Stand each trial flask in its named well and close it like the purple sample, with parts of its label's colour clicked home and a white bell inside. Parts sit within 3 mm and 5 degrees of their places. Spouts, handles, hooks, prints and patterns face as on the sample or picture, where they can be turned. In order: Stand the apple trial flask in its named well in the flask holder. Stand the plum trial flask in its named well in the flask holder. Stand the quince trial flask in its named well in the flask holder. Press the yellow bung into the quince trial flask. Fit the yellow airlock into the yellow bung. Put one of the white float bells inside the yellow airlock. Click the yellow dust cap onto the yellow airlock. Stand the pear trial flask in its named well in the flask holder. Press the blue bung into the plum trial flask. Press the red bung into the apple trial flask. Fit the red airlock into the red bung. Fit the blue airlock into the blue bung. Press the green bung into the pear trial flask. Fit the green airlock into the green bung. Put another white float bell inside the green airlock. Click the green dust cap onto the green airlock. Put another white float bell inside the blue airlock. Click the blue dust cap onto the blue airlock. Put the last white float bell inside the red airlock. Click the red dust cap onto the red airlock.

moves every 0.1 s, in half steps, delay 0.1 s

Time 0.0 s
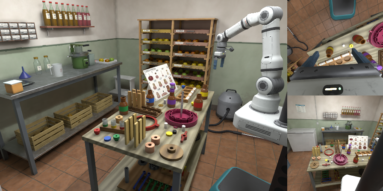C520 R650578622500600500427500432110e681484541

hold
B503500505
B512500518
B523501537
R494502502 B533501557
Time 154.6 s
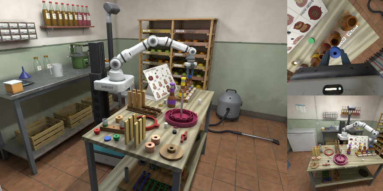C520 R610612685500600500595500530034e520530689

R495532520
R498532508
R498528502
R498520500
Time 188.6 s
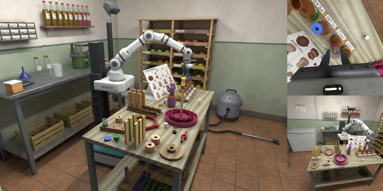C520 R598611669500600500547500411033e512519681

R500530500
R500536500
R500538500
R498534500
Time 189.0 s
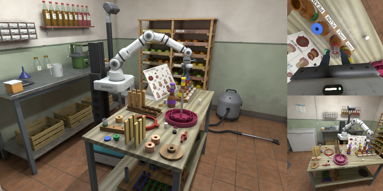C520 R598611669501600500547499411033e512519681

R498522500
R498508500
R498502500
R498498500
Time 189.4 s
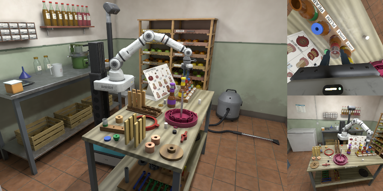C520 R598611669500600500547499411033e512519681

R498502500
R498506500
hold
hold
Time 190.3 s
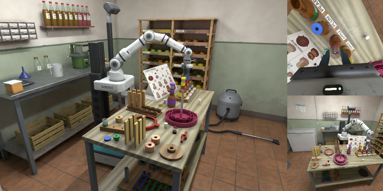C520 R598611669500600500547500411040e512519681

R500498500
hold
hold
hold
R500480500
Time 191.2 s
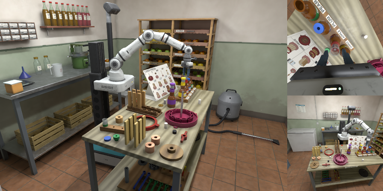C520 R597605668500600500546500411046e510517681

R449464430502512500500
R436470415500516498500
R430476411500518498500
R428486411500520498500
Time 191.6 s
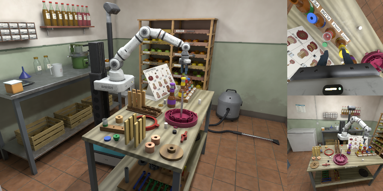C520 R588598656501600500540500408046e502509676

R428492409500520498500
R426498411500520500500
R424502411500522500500
R424508411500522498500
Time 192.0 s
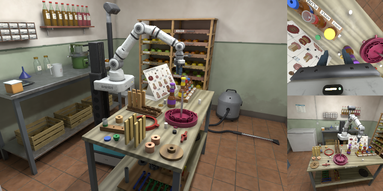C520 R573596637502600501526500404046e492502669

R424512411500522498500
R424516413500520498500
R426518413500522500500
R426520413500522500500
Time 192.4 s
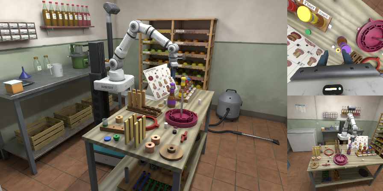C520 R557598619504600501511500401046e483499662

R426522415498522498500
R426526415498520498500
R426526413498520498500
R428528411500522500500
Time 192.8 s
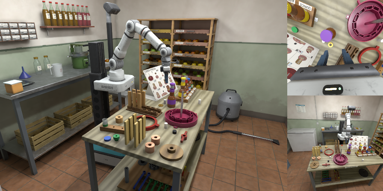C520 R542603602506600500496500400046e477499655

R428528413500522500500
R430528413498522498500
R430528411498522498500
R430530411498522498500
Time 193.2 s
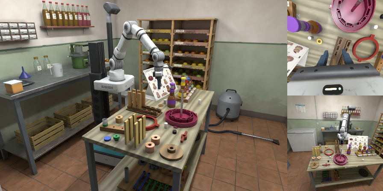C520 R527609584507600499481500402046e473501645

R432530409498522498500
R434528409498522498500
R434526407498522498500
R436526405498522498500
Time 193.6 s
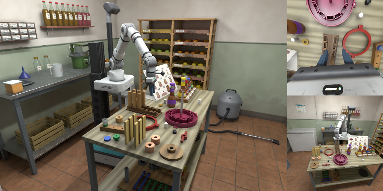C520 R513615565508600497466500406046e468507635

R436526403498522498500
R438526403498522498500
R440526401498522498500
R442524401498520498500
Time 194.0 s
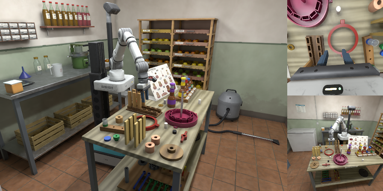C520 R500620546509599495451500413046e463515623

R444524402496520498500
R444524400496520498500
R446524400496518498500
R452526406498514498500
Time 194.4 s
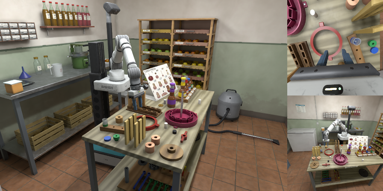C520 R488625525510599493439500421046e458528611

R459524418498510498500
R471522439
R482516461498502500500
R491512480
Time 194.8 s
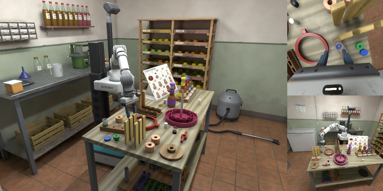C520 R479630509510599491433500426046e454545601

R496508492
R500504498
hold
hold
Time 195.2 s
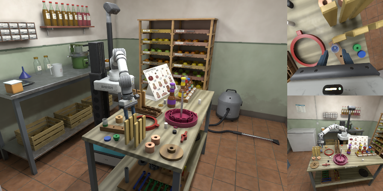C520 R478632506510599491433500426046e453549599

hold
R502518498
R504536496
R504550496
R504548498
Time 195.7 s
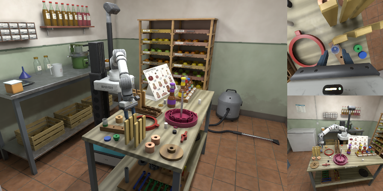C520 R478635506510599491433500426046e454551598

R502540500
R502526498
R500512500
hold
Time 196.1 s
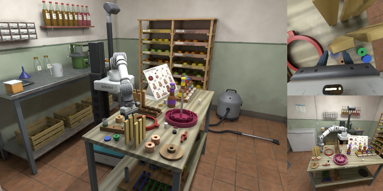C520 R479644505510599491433500426046e454556597

R500498500
R500500500500500500481
R500500500
hold
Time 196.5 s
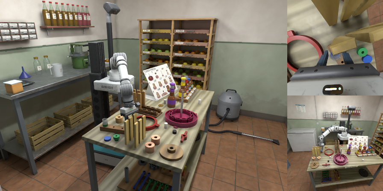C520 R479644505510599491433500426046e454556597

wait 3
R500500500500500500492
hold
hold
R500480500
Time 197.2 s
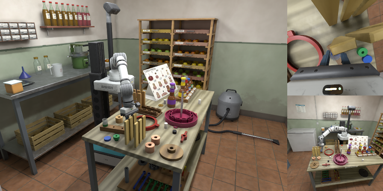C520 R479644505510599491433500426033e454556597

R500462502
R504452506
R509458518
R524462541502496500500
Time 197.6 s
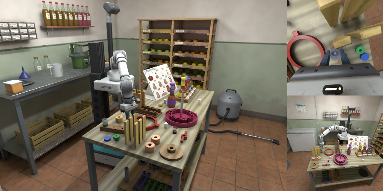C520 R479637506510599490433500426033e454552598

R537466566502492500500
R546470586502488502500
R552470596502484502500
R554472600502482502500
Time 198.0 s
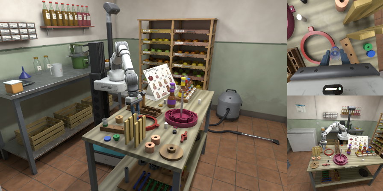C520 R487631520510599492438500422033e458537605

R554472602502480502500
R554474602502478502500
R556474602502478502500
R556476600502480502500
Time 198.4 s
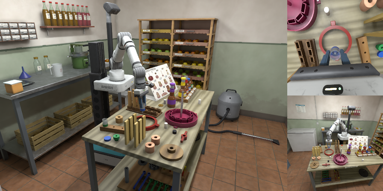C520 R498625540510599494450499413033e463521617

R554476600502480502500
R554476600502480500500
R554476602502480500500
R554478602502480500500
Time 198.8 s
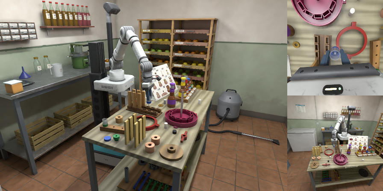C520 R510620561510599496463499407033e467510629

R552478602502480502500
R552478602502480502500
R552478602502480500500
R552480602502480500500
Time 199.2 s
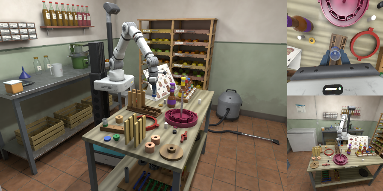C520 R521616582509600498476500403033e471503642

R552480602502480500500
R552480602500480500500
R552478602500480500500
R552478604500480500500
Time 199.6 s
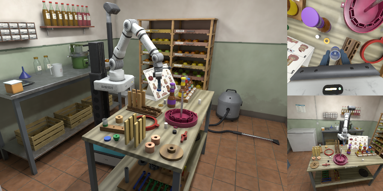C520 R532612603509600499491499400033e473497653

R554480602502480498500
R554482602502480498500
R554482602502480498500
R554482602502482500500
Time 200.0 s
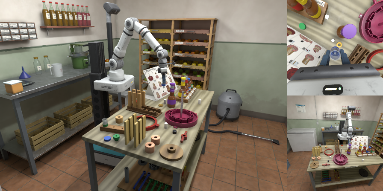C520 R543608624510600500505500400033e475494664

R558480601500482498500
R560480599500482498500
R562482597502480498500
R564484595502480498500
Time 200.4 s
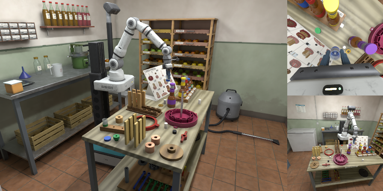C520 R555604645510599501518500402033e478493673

R570482593502480498500
R574482589502482498500
R578482585502482498500
R585484580502482496500
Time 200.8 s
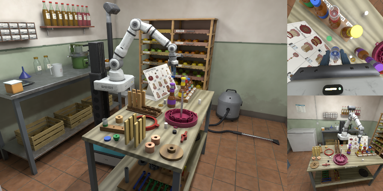C520 R569601663510599504531500405033e484495679

R589484576500482496500
R593486570500484496500
R595488564502486498500
R592492554502490498500
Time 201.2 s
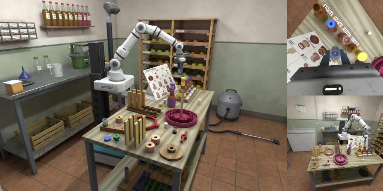C520 R588597678512599505542500409033e494502684

R582496543502492498500
R561500531
R539504520
R520506509
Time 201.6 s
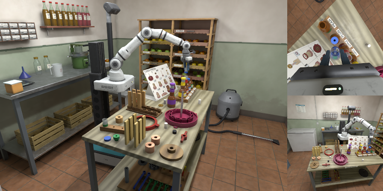C520 R603597687512599507547501411033e506512688

R510506502
hold
hold
hold
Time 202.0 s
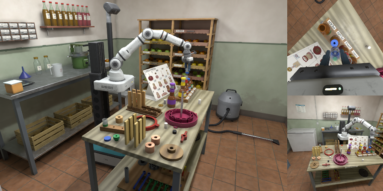C520 R605598687512599507546500411033e509514688

R510510506
R519522515
R523534517
R519534513
R510530506
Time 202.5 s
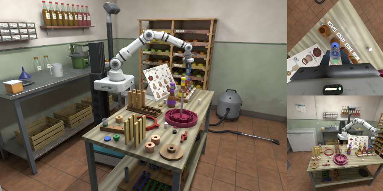C520 R608602689512599507546501411033e512518689

R504526502
R500526500
R500532500
R500540500
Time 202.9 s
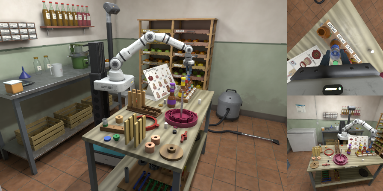C520 R610606690513599507546500411033e514521689

R502530500
hold
hold
hold
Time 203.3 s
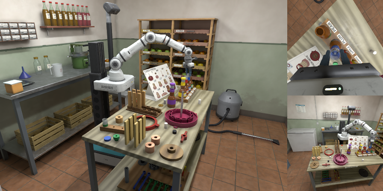C520 R610612690513599507546500411033e515522689

R500512500
R500520500
R502528500
R502536500
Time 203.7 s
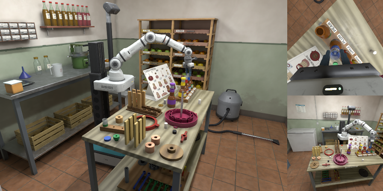C520 R609612690513599507546500411033e515522689

R502538500
R502536500
R502522500
R500508500
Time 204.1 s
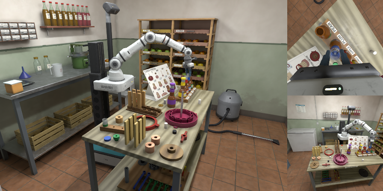C520 R609612690514599507546500411033e515522689

R500502500
R500498500
R500502500
R498506500
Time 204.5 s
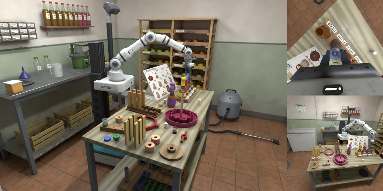C520 R610612690513599507546500411033e515522689

R498506500
hold
hold
R500504500
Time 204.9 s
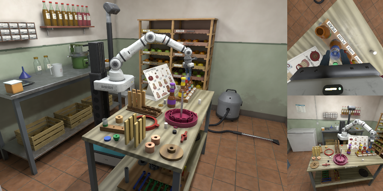C520 R610612690513599507546500411033e515522689

R498500500500500502512
hold
hold
R498500502
hold
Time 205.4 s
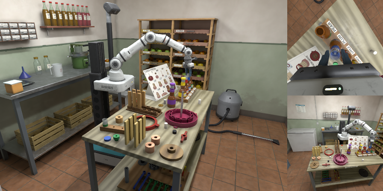C520 R609612690513599507546500411044e515522689

hold
hold
hold
R500480500
R500462498
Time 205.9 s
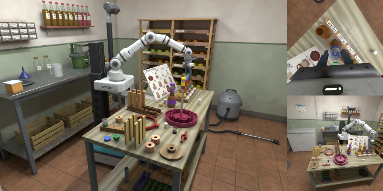C520 R609612691512599507546500411045e515522689

R492452490
R483458477500502500507
R464462454500508500500
R447466432500512498500
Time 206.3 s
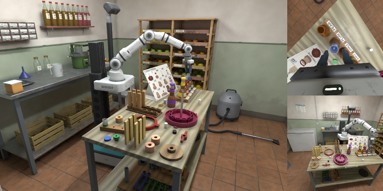C520 R607603687512599507545500411045e512518689

R436472413500514498500
R432478407500514498500
R430484407500516498500
R430486407500516498500
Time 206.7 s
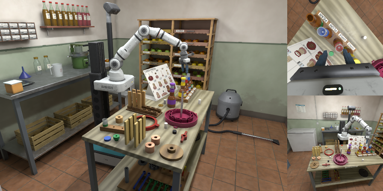C520 R594598670515599506536500407052e501508682

R428488405500516498500
R430494405500518498500
R430498405500518498500
R430500405500518498500
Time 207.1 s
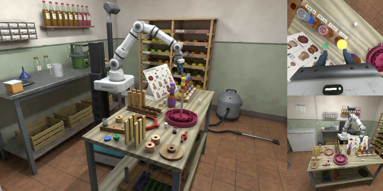C520 R579596651517598504525500403052e490500675

R430504405500518498500
R432506403500520498500
R430510403500520498500
R432512405500520498500
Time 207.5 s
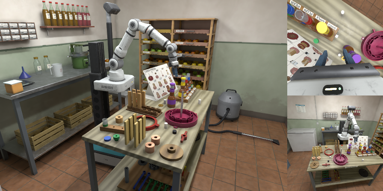C520 R565597631520598502511500401052e482496669

R430516405500520498500
R432516405500520496500
R432518405498520496500
R430520405498520498500
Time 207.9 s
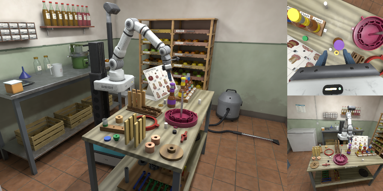C520 R551600612523597500497501400052e475495661

R430522405498520498500
R432524405500522498500
R432526407498520496500
R432526407498520496500
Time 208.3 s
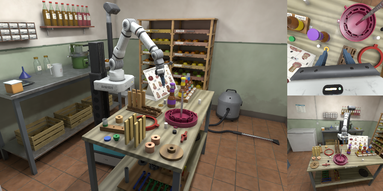C520 R537605592524597496483501402052e471496653

R432526407498518496500
R432526405498518498500
R432528405498518498500
R430528407498518496500
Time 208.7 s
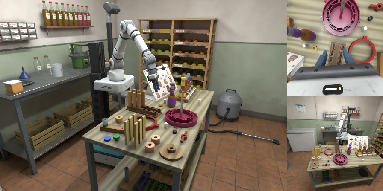C520 R523611573526596492470500405052e467500643

R430528407498518496500
R430530409498518496500
R430532409496516498500
R430530409496516496500
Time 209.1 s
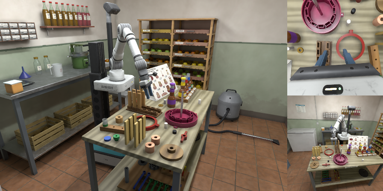C520 R508617554528595488459501409052e462506632

R430530409496514496500
R430530409496514496500
R430532409496514496500
R430532409496514496500
